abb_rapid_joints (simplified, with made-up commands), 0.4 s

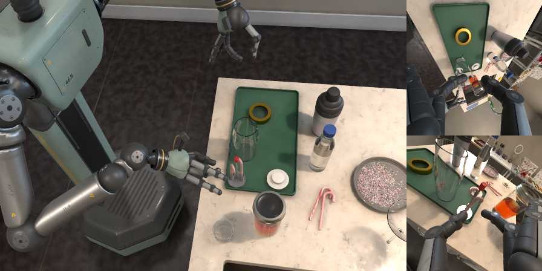R joints 18 40 -36 129 -25 -51 119, 567 -69 121, 78 43 -46, 62 -63 47, 24, tips 0 -21 144, 23 100 132, 0 21 146, -23 100 132. L joints 138 63 -122 123 -59 8 -20, 550 236 273, 47 -29 -84, 88 18 43, 26, tips 0 22 145, 23 -103 129, 0 -21 146, -23 -102 129. Torso joints 795. Camera 823 -532 1160, -27 45 -85, 91 40 -7
T_ROB_R: MoveAbsJ [18.3,40.4,-36.1,128.7,-24.6,-50.6,118.6], v10, fine, tool0;
T_ROB_R: g_MoveTo 24.3;
T_ROB_R: Set_thumb [0.0,-21.4,144.4];
T_ROB_R: Set_index [23.0,99.8,131.7];
T_ROB_R: Set_middle [0.0,20.6,146.4];
T_ROB_R: Set_ring [-23.0,99.8,131.7];
T_ROB_L: MoveAbsJ [138.0,62.5,-121.7,123.2,-58.6,7.7,-20.5], v10, fine, tool0;
T_ROB_L: g_MoveTo 25.6;
T_ROB_L: Set_thumb [0.0,22.5,144.8];
T_ROB_L: Set_index [23.0,-102.6,129.3];
T_ROB_L: Set_middle [0.0,-20.8,146.4];
T_ROB_L: Set_ring [-23.0,-102.5,129.0];
Set_torso [795.3];

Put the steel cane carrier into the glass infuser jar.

T_ROB_R: MoveAbsJ [31.9,46.4,-38.0,128.7,-45.9,-44.9,107.8], v150, fine, tool0;
T_ROB_R: g_MoveTo 24.6;
T_ROB_R: Set_thumb [0.0,-21.2,144.4];
T_ROB_R: Set_index [23.0,103.3,128.2];
T_ROB_R: Set_middle [0.0,20.4,146.2];
T_ROB_R: Set_ring [-23.0,103.3,128.2];
T_ROB_L: MoveAbsJ [139.0,49.4,-122.8,117.4,-59.4,13.9,-49.4], v150, fine, tool0;
T_ROB_L: Set_thumb [0.0,23.0,145.0];
T_ROB_L: Set_index [23.0,-102.6,129.5];
T_ROB_L: Set_middle [0.0,-21.0,146.4];
T_ROB_L: Set_ring [-23.0,-102.6,128.9];
